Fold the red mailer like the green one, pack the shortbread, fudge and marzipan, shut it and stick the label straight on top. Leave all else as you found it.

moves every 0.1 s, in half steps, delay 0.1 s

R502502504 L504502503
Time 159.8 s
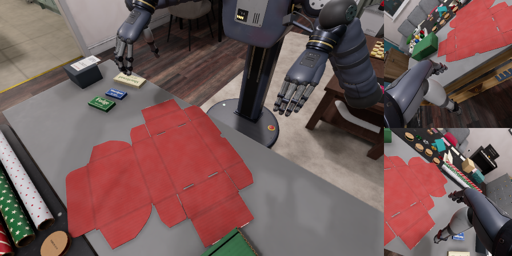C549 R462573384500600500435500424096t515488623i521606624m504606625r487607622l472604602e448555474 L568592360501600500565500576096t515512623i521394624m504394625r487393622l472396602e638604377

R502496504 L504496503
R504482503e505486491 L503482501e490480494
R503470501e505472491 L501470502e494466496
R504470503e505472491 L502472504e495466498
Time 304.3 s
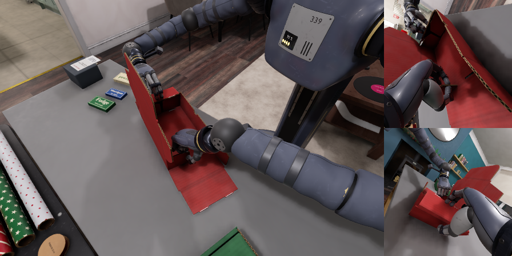C549 R467609386529576442533435432058t515510625i524583626m506583625r490540566l478540559e500581484 L491623331468594484553504415000t516465607i520452605m506451565r490457556l478459551e583568271

R522502464501500503500e485506469
R513502475t500501500
R506502489t500502500
R504502497
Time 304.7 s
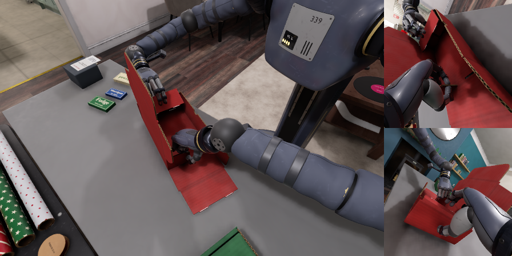C549 R469609381528577442534436431061t515507624i524583626m506583625r490540566l478540559e499581483 L491623331468594484553504415000t516465607i520452605m506452565r490457556l478459551e583568271

Rt500504500
Rt500502500i500499500m500498500
R504506497508500502500t500501500i500495500m500495500 L501512498
R505512496519500508500t500501500 L499514497
R503516495523500512500t500501500i500495500m500495500
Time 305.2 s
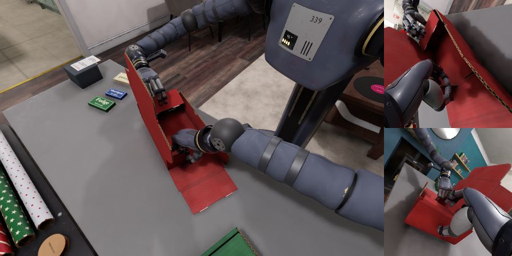C549 R470610380527580446535439429058t515507624i524580626m506580625r490540566l478540559e498579483 L491623331468594484553504415000t516465607i520452605m506452565r490457556l478459551e583568271

R503518495523500512500i500495500m500495500 L499514497
R502520496526500511500i500494500m500495500
R502520496529500513500t500504500i500499500m500499500
R502520496529500513500t501510500i499499500m500499500r500500499
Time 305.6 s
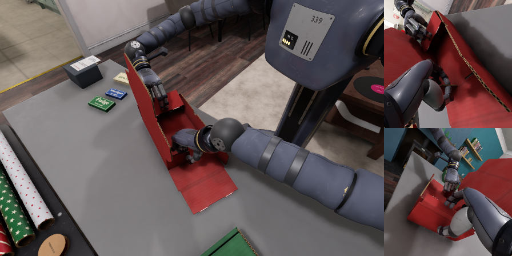C549 R470613380519591462540458419052t515507624i524574626m506575625r490540566l478540559e495575481 L491623332468593484553503415000t516466607i520452605m506451565r490457556l478459551e583568271

R501520498529500513500t501508500i499498499m500498499r500500498l501500499
R500520500529500513500r500500497l501500498
R499522502526500511500t500504500
R498526504524500511500e480488469
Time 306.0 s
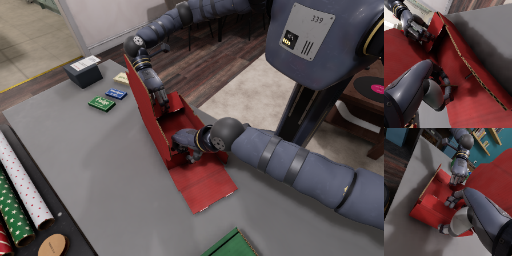C549 R470614380509598480543478413049t515512624i524576625m507577624r490540564l479540558e492571479 L491623331468593484553503415000t516466607i520452605m506451565r490457556l478459551e582568271

R497528505522500510500 L499516497
R496532507520500509500r500501499
R495534509521502507500
R493536512520502506500
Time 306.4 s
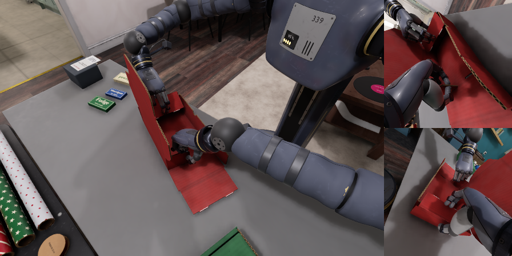C549 R470613380503599490544490411049t515513625i524577625m507578624r490541563l479540557e490568477 L491623331468593484553503415000t516466607i520452605m506451565r490457556l478459551e582568271

R491538513517500507500m499495501
R491540513517500507500t500505500i499493500m499492501l500500499
R491540516520502506500t500506499i499491500r500500499
R489542517520502506500t500507499m499490500
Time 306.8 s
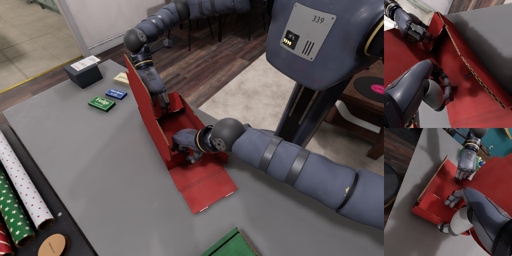C549 R470613380500600496545497411049t515515625i524578625m507580624r490541563l479540557e489567475 L491623331468593484553503415000t516466607i520452605m506451565r490457556l478459551e582568271

R489544517520500506500t500508499i499489499r500500499l500500499
R489546517520500506500t500509499m499488499
R489546517521502507500t500510499i499488499r500501499
Rt501511498i499487499m499487499r500501499l500501499
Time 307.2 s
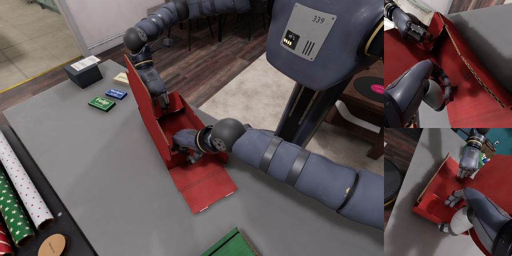C549 R470612380498600502545502411049t515516624i524579625m507580624r490541561l478540556e488566473 L491623331468593484553503415000t516466607i520452605m506451565r490457556l478459551e582568271

Rt501512498i499486499
Rt501514498m499486499r500500499
Rt501515497i498485498r500500499l501500499
Rt501516497m498485498r500500498
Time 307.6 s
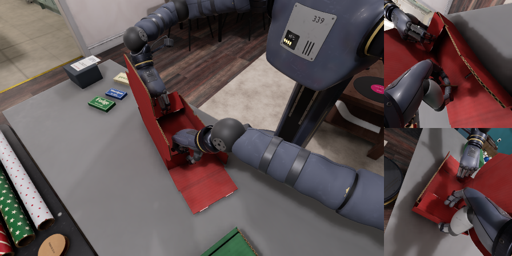C549 R470612380497600503544504410048t516516624i525579625m508580624r490541560l478541555e488566473 L491623331468593484553503415000t516466607i520452605m506451565r490457556l478459551e582568271

Rt501517497i498484498m498484498
Rt501518497i498483498l500500499
R492538514504500500500t501515497i499486498m499486498r499500500l501500500
R496524507492500494500t500507499i499493499m499493500r500500502l500500502
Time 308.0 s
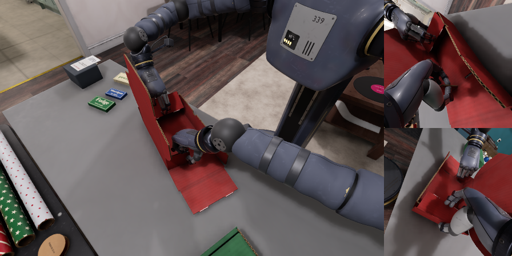C549 R470612380498600501545501411048t515516624i524578625m507580624r490541559l479540553e489566474 L491623331468593484553504415000t516466607i520452605m506451565r490457556l478459551e582568271

R500510500482502488500t500499500i499500500m499499501r500497504l500499503
R504496493476502485500t500497500i500503500m499501501r500499506l500499503
R505490491474500486500
R505494491474500489500m500502500r500501503l500500502 L501516494
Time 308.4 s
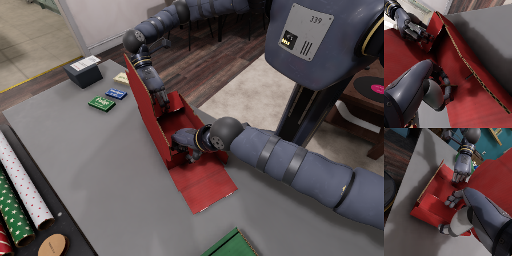C549 R470611379508598483543481412055t515510624i524580625m506580625r490540565l478539557e492570478 L491623332468594484553503415000t516466607i520452605m506451565r490457556l478459551e582568271

R504500493480500491500
R504504493488500493500t500507501l500500502
R504508493493500496500t500509501
R504506493t500512500
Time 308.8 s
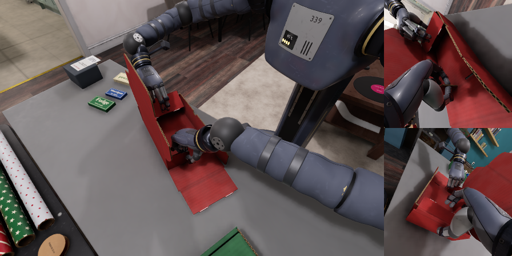C549 R471611378512596473542470414061t515505624i524580625m506581625r490540566l478539559e493572479 L491623332468594484553503415000t516466607i520452605m506451565r490457556l478459551e583568271

Rt501514500
Rt501516500
R505504496t501517500
Rt501518499
Rt501518499
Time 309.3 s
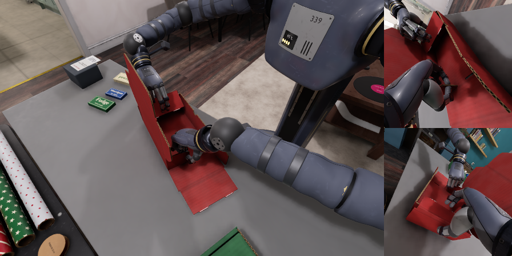C549 R470611378512596473542471414058t515507625i524580625m506581625r490540566l478539559e493572480 L491623332468594484553504415000t516466607i520452605m506451565r490457556l478459551e583568271

Rt501518499 L500516496
Rt501518498
Rt501518498 L500512496
Rt501518498 L500508496
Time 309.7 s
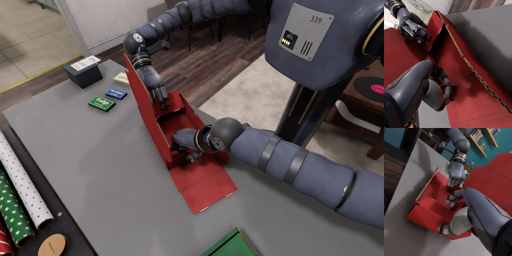C549 R471611378512596473542471414051t515514624i524580625m506581625r490540566l478539559e493572480 L491623331468594484553504415000t516466607i520452605m506451565r490457556l478459551e583568271

R504508493t500515498 L502506496
R504510497t500513499
R504512497496500498500t500509499 Lt502481488
R505512496495500497500
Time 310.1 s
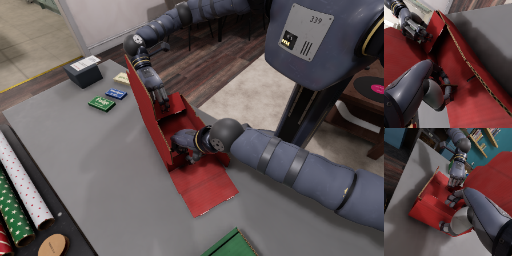C549 R470612378513595473542470414046t516520624i524580625m506581625r490540566l478539559e494573480 L491622331469594484553503415000t516466607i520452606m506451565r490457556l478459551e583567271

R506510494t499506500
Rt499505500e490504476
R506504494t499505500
Rt499505500
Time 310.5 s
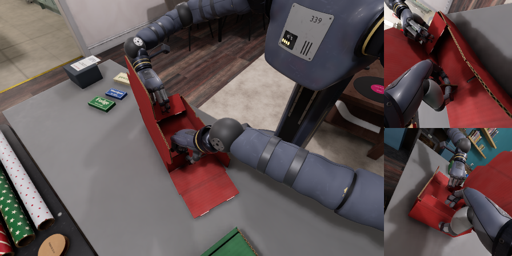C549 R471613378513595472542469415048t515517624i524580625m506581625r490540566l478539559e494573480 L491623331469594484553503415000t516466607i520452606m506451565r490457556l478459551e583567271

Rt499504500
R505502496505500503500 L502510501
R504500493519500508500t499504499 L502514501
R501498494529500513500t499503499 L503518499
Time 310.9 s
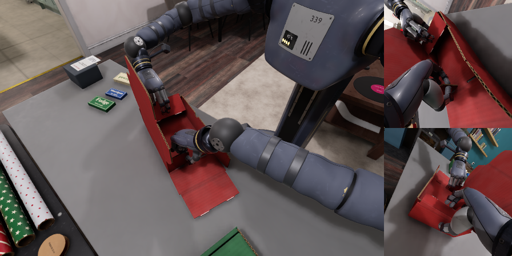C549 R471613378511597478542475413049t515517625i524580625m506581625r490540566l478539559e492571478 L491623331469594484553503415000t516466607i520452606m506451565r490457556l478459551e583567271

R501496494533500515500
R500496496531500514500t499501500
R501496498529500513500t500501500m500499500
R501496498516500509500t500499500
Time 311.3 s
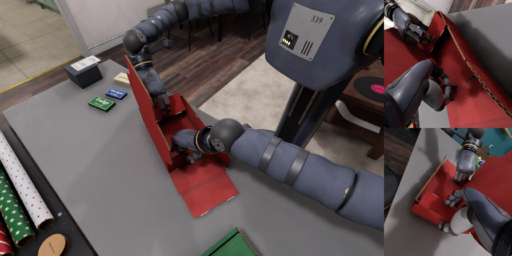C549 R470612378500600501544501410049t514517624i524580625m506582625r490540566l478539559e488566472 L491623331469594484553503416000t516466607i520452606m506451565r490457556l478459551e583568271

R502494496496500498500
R502496496484500491500t501498500m500498500
R503500495480500491500
R506502494485500494500t501499500
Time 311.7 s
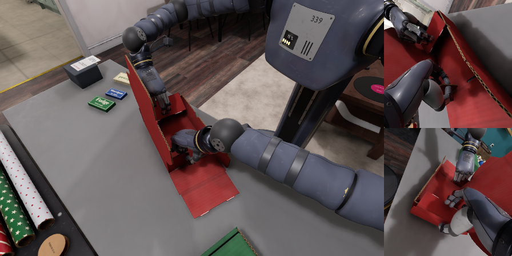C549 R471610377503600493544493410052t514513624i524580625m506580625r490540566l478539559e489567474 L491623331469594484553503415000t516466607i520452606m506451565r490457556l478459551e583568271

R505502491491500495500m500501500
R505502491
Rt501505500
hold
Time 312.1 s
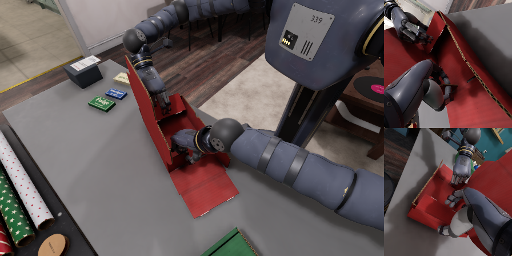C549 R471610376505599489543488411056t514509624i524580625m506581625r490540566l478539559e489568474 L491623331469594484553503416000t516466607i520452606m506451565r490457556l478459551e583568271

Rt501508500
Rt501509500
R502506496 L503514499
R502508496t502510500 L503510499
R504508497t502511500 L501506498
R504506497 L500502500
Rt501511500
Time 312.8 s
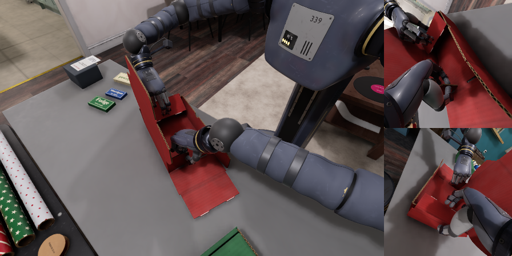C549 R471611376505599490543488411053t516513625i524580625m506581625r490540566l478539559e490569475 L491622331469594484553503416000t516466607i520452606m506451565r490457556l478459551e583567271

Rt499509499 L500502500
hold
hold
hold
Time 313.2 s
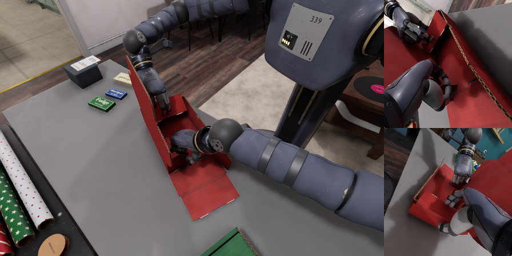C549 R471611376505599490543488411050t516516624i524580625m506581625r490540566l478539559e490569474 L490622330469594484554503416000t516466607i520452606m506451565r490457556l478459551e583567271

Rt499505500
Rt498505500
R504504500498502499500t498504500 L502500501
R504504505498504499500 L500496500
R502504508 L499494502
R503504506t500502500 L499494502
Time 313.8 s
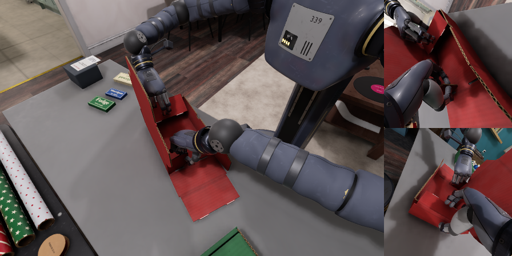C549 R472611376505599489542488410048t514517624i524580625m506581625r490540566l478539559e490569476 L490622330469594484554503416000t517466607i520452606m506451565r490457556l478459551e583567271

R503504504t500500499 L501496503
R501504503t500499500m500499500
R502504501t500499500
R504504497t500499500e490496481 L504506505
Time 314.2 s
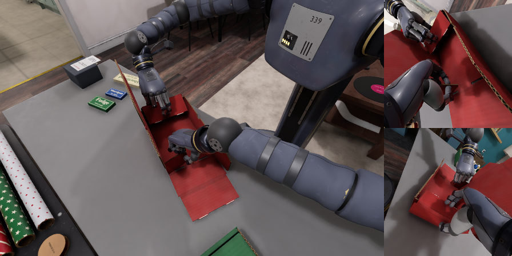C549 R471612377505599489542487410049t514516624i524580625m506581625r490540566l478539559e490569476 L490621330469594485553504416000t517466607i520452606m506452565r490457556l478459551e582566271

R505504496t500499500e491500479 L504510505
R506502494498502499500 L505512503
R506502492496500498500t501500500
R507502490496500498500
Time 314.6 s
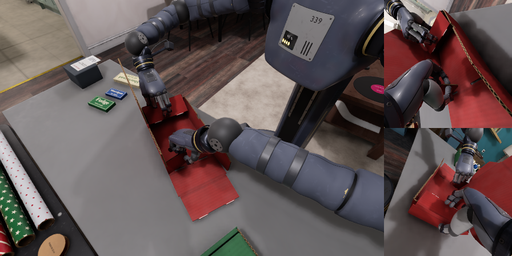C549 R472612375506599488541487410052t514513624i524580625m506580625r490540566l478539559e490569476 L490621330469594484553504415000t516466607i520452606m506452565r490457556l478459551e582567271

R507504490
R506504492497500501500
R506504494
hold
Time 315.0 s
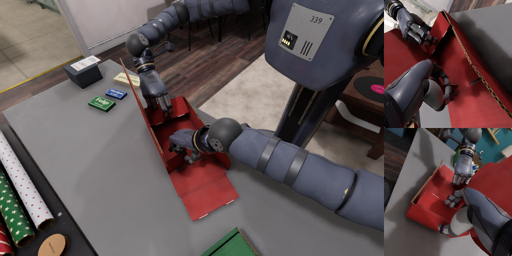C549 R473612374506599486541485410055t515511624i524580625m506580625r490540566l478539559e490569475 L490621330469594484553504415000t516466607i520452606m506452565r490457556l478459551e582567271

Rt501505500
hold
Ri500498500m500498500
R504504500496500498500t501514499i499494500m500494499r500500498l501500499
R506506506489502494500t501525497i499489499m500489498r500500497l501500497
R506510510486502492500t503534493i499486498m500486496
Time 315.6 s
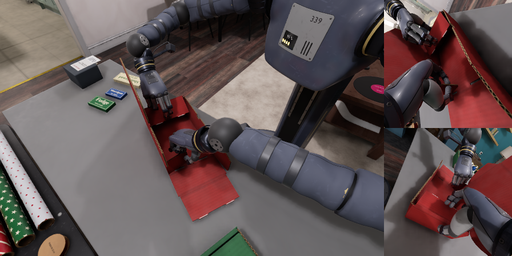C549 R473613374507598484541483410050t515511624i523576625m506577625r490540565l479539559e491570477 L490621330469594484553504415000t516466607i520452606m506452565r490457556l478459551e582567271

R505514507488502493500m500490497r500500497l501500497
R506516501t505532491i499489497m500489497r500500497
R507516495500500500500t504528492i499490498m499491499l500500498 L504508500
R508518493506498501500t503524493i499491498r500500497l500500498 L504508500
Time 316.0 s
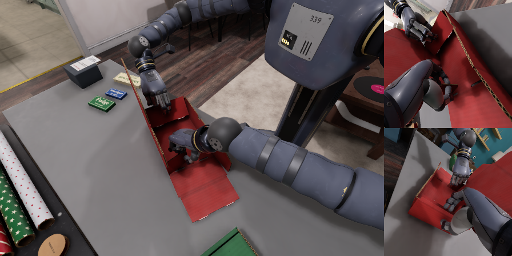C549 R472614377509597478539476411020t515528622i523563623m506563621r490540561l479540555e493571479 L490621330469594484553503416000t516466607i520451606m506452565r490457556l478459551e582567271

R506516492512498504500t503523493i500495499l500500498
R506516492512498504500r500501497l500501498
R506514492512500504500l500501498
R508514493512500504500
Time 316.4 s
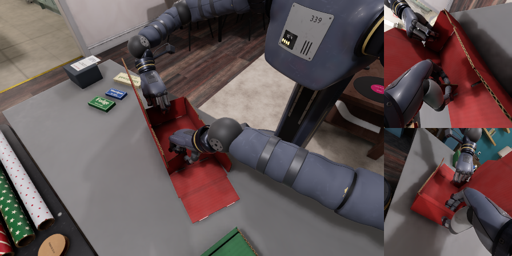C549 R472615377506599486540485410011t516533621i523558622m505559621r490541558l479540553e491570478 L490621330469594484554503416000t516466607i520451606m506452565r490457556l478459551e583567271

R507514495513498505500r499501499l500501499
R507514495510500503500t502517494
R506512494504500502500t503522493i499492499m500492498r500501499l500501499
Rr500501499 Lt501482488i503512491m500502500
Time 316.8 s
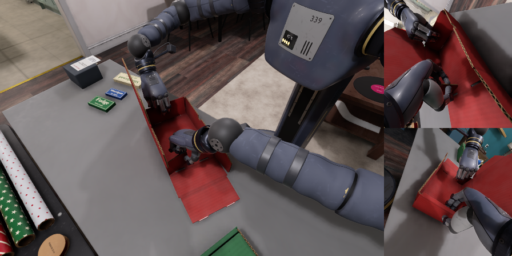C549 R472616378502600493540493409009t515535621i523558622m505558621r490542557l478541551e490569476 L490621330469594484554504416000t516466607i520451606m506452565r490457556l478459551e583567271

Ri499492498
Rt503522491r500501499
R507510495501500498500
R505510496503500499500 Lt500490495i501506496m500501500
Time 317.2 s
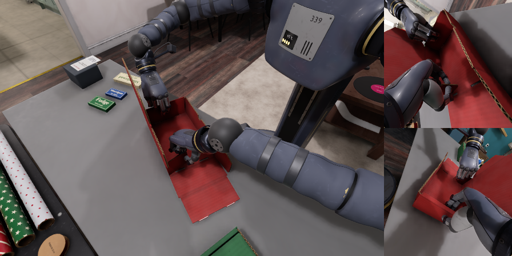C549 R472616378502600493540493409006t516535622i522556623m505556622r490543556l478542551e490569476 L490621330469594484554503416000t516466607i520451606m506452565r490457556l478459551e583567271

R504510497506500501500 Lt499500500i500501500m500500501
R503510499508500502500 Lt500502500i500499501
R504510497509500505500 Lt500503500i499497501
R504510497507500504500t502521492m500493497 L502492501t500504499i499496500
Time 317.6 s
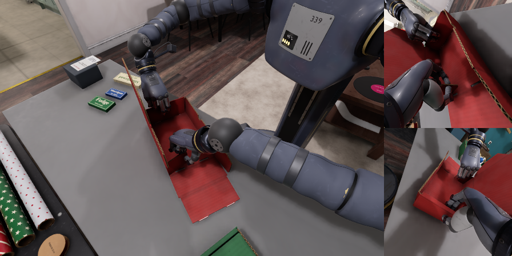C549 R472616378501600498540498408005t516536621i522556623m505557622r490543556l478542551e489568475 L490622330469594485553504415001t516467608i520451607m506452565r490457556l478459551e583567271

L502462501t500507499i498488500m500502502r500501502l500500501
L502440501500498500500t500510499i498485500m500501503r501503503l500501504
L504442505503496499500i498487500m500502504r500502506l500501503
L506452510508490498500t501502500r500501504l501502505
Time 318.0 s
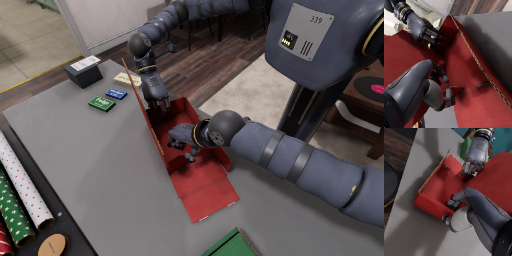C549 R472616378499600500540500408005t516536622i523556623m506557622r490543556l478542551e489568474 L490612330469594485554504416016t516477607i518437607m506453568r490459558l478459553e582563270

L508460518514480494500t501496500m500503505l501500503e487486502
L510466524517472493500i500499501m500502504r500500502l500500503
L513474527517470493500m500501503r500500502l500500502
L513478527519468494500m500500502r500500502
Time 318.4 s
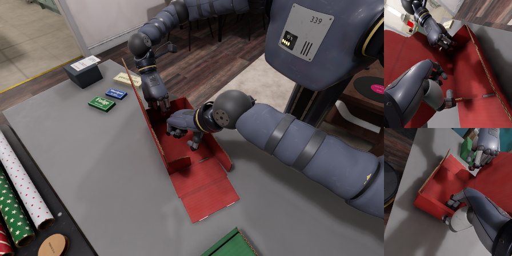C549 R472616378499600500540500408005t516536622i523556623m506557622r490543556l478542551e489568474 L492603335475596490567510427015t517474607i517432608m506456573r490460562l478460557e582560270

L512480529520468493500r500500502
L513480530519468494500r500500502l501500501
L513482532518468496500r500500502
L513484532515468497500
